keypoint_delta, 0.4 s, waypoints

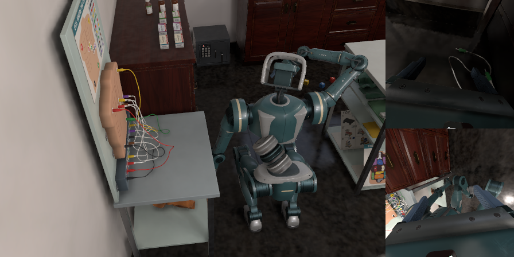R 465 1221 1739, -59 80 -10, 77 59 24, 110. L -147 1949 1386, -81 56 -19, -13 14 98, 110. Base. Camera 2028, -3 68 73, 100 4 0

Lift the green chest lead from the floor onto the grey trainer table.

R500500500 L500500500 B505502500
